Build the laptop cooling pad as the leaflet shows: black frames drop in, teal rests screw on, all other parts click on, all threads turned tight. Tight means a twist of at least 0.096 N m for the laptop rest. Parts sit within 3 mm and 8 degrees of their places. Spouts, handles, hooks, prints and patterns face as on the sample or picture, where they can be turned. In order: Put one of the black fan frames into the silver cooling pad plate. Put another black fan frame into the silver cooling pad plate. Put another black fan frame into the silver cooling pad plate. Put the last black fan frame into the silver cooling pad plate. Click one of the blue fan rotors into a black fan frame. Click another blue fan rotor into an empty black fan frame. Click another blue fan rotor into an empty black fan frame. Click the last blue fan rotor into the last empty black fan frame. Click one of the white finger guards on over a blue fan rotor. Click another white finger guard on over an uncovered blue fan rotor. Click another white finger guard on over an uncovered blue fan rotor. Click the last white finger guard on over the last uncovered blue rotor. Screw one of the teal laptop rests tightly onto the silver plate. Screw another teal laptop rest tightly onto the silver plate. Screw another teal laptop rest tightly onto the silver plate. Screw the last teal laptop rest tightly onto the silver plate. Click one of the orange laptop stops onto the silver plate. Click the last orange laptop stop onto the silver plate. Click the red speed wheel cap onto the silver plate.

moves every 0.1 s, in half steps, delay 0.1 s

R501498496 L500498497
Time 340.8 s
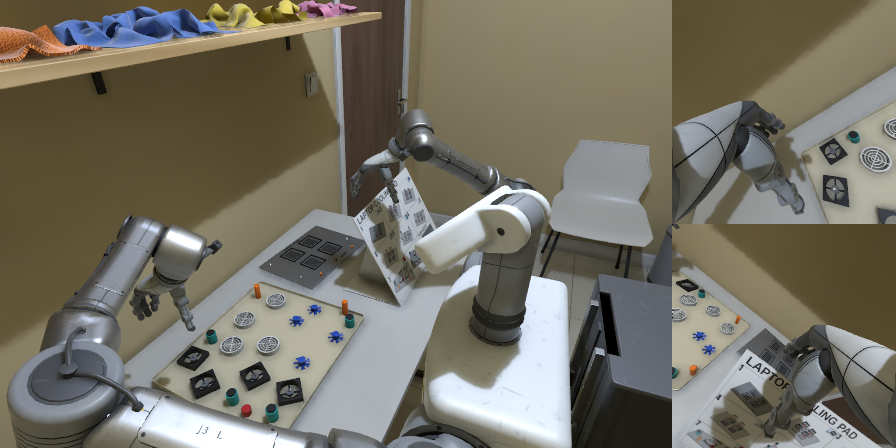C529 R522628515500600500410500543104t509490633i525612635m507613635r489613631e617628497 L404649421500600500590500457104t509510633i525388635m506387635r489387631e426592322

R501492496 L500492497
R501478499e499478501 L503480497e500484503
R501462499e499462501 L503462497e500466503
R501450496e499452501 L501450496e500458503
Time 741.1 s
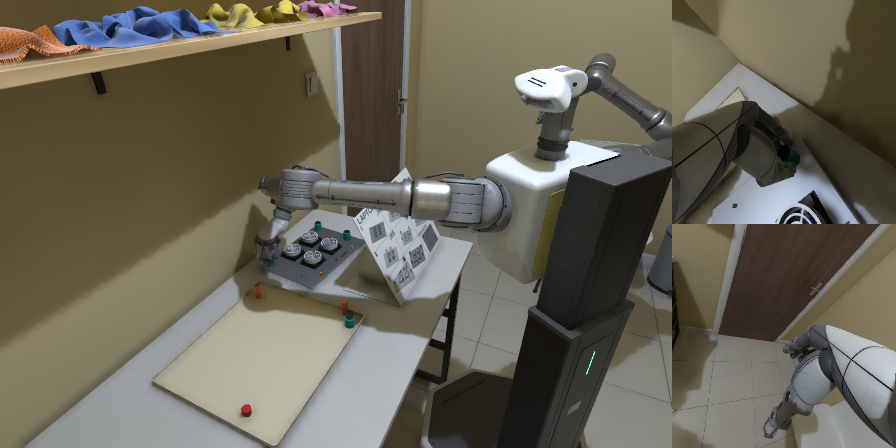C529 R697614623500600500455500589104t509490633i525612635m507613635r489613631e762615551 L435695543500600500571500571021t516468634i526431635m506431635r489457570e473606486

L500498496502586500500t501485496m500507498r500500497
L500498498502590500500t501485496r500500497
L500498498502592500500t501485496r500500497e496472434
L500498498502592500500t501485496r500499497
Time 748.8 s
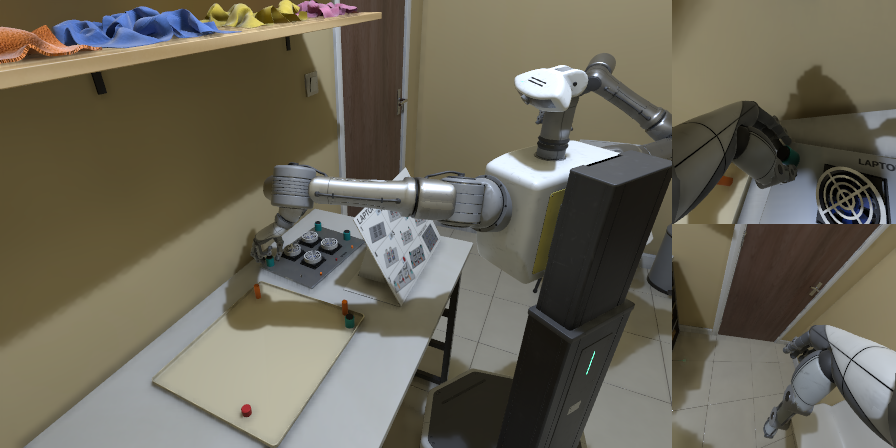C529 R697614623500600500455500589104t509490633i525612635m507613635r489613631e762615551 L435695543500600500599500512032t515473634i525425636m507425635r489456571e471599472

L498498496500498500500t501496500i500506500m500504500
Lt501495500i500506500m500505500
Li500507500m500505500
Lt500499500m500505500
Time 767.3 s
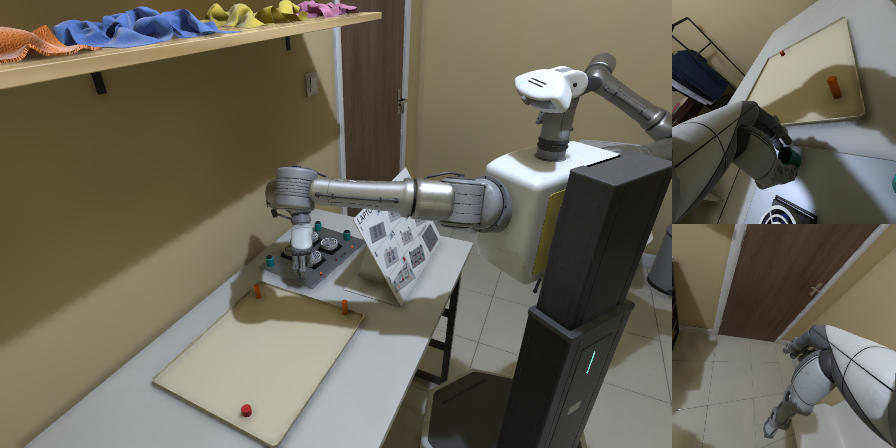C529 R697614623500600500455500589104t509490633i525612635m507613635r489613631e762615551 L463694523500600500480500598032t515473634i526425635m507425635r489456570e471604477

L500500498502394500500
L498500496502394500500e494512454
L498500496502392500500
L500498498502392500500
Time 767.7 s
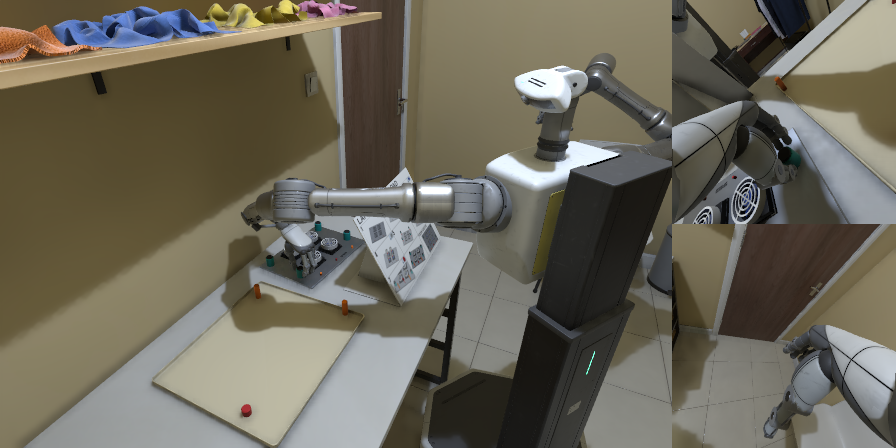C529 R697614623500600500455500589104t509490633i525612635m507613635r489613631e762615551 L463694523500600499415501553032t515473634i526425635m507425635r489456571e470608470

L500498498502394500500
L500498498502396500500
L500498498504410502500
L500498496504430502500
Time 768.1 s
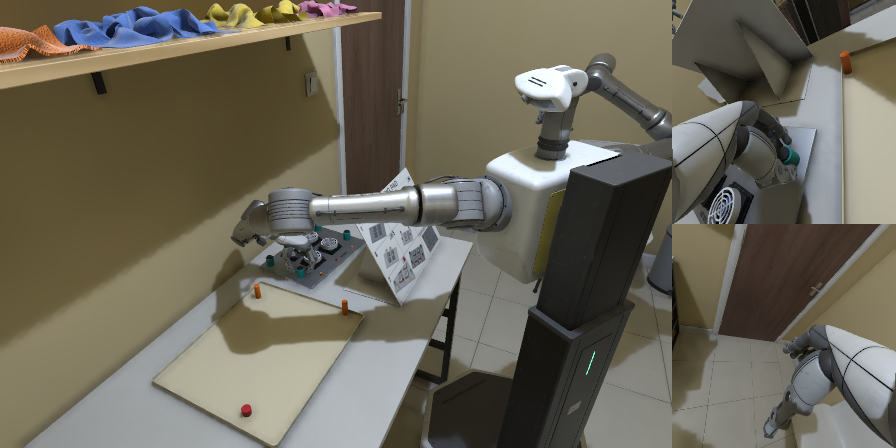C529 R697614623500600500455500589104t509490633i525612635m507613635r489613631e762615551 L463694523500600498403500476032t515473634i526425635m507425635r489456571e471607454

L500498498502460500500
L500498498
hold
hold
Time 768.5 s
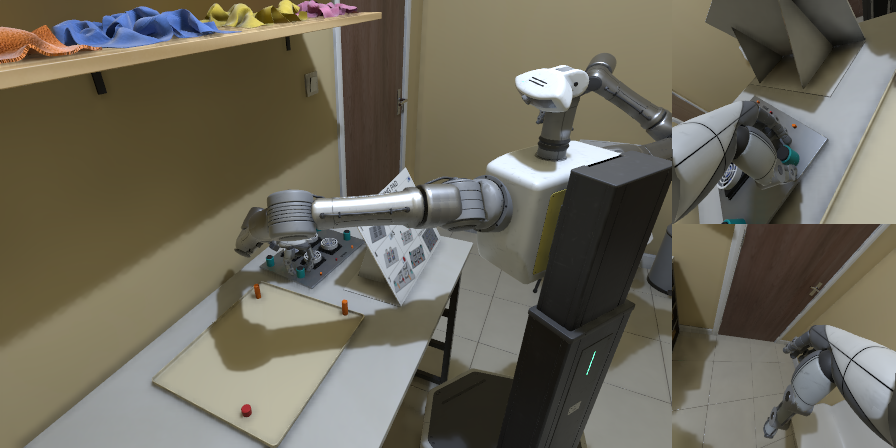C529 R697614623500600500455500589104t509490633i525612635m507613635r489613631e762614551 L463694523500600499416500446032t515473634i526425635m507425635r489456571e472604446

L502498500t500499500i500501500m500502500
L502498502t501496500i500505500m500505500
Lm500505500
Lt501496500i500505500m500505500
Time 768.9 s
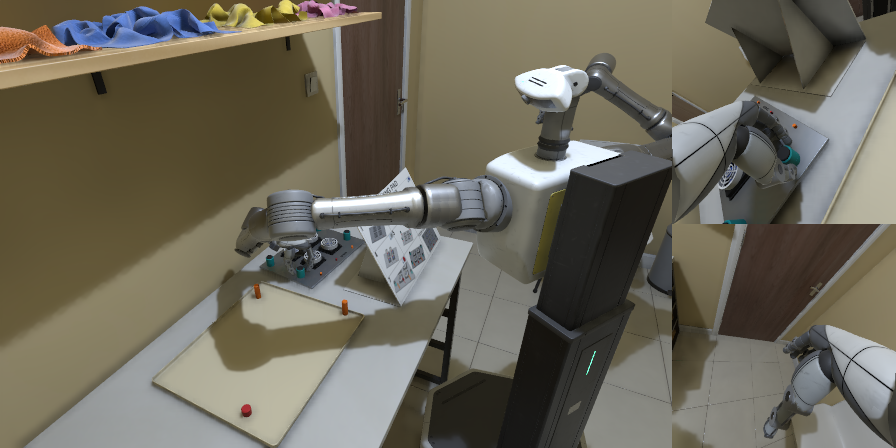C529 R697614623500600500455500589104t509490633i525612635m507613635r489613631e762614551 L463694523500600500416500446027t515471634i526428635m507428635r489456571e472604446

Lt501496500i500505500m500505500
Lt500498500i500501500m500502500
L500498500502506500500t500493498i499502499m499503498r500500498
L500500500502518500500t501489497i499504498m499505497r500500497
